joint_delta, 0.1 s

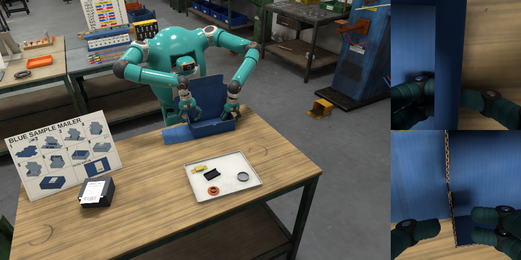R joints 93 53 -88 100 96 -69 -16, 460 -118 917, 1 11 -99, 16 98 11, 29, tips 0 -24 129, 12 22 131, -12 22 130. L joints 85 43 -89 85 94 -69 -41, 474 118 830, -8 -5 -100, 15 99 -6, 4, tips 0 10 127, 12 -11 129, -12 -11 129. Torso joints 486. Base. Camera 1585 -542 1739, -75 29 -59, 41 91 -7

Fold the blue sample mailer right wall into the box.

R501498501497500499499499t500500500i500500500m500500500 L496497499495499503497496t500485490i500513494m500513493 B500500500
